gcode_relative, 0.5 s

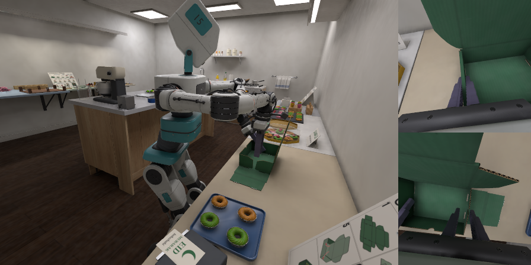R 465 -130 915, 2 1 -100, -28 -96 -2, 30. L 514 81 850, 65 -19 -73, -28 -96 0, 9. Base. Camera 374 -955 1290, -22 91 -34, 97 25 4

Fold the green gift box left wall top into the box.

T1 G91 G1 X44.1 Y96.8 Z17.6 A6.7 B-7.0 C0.3 S0.0
T2 G91 G1 X0.0 Y0.0 Z0.0 A0.0 B0.0 C0.0 S0.4
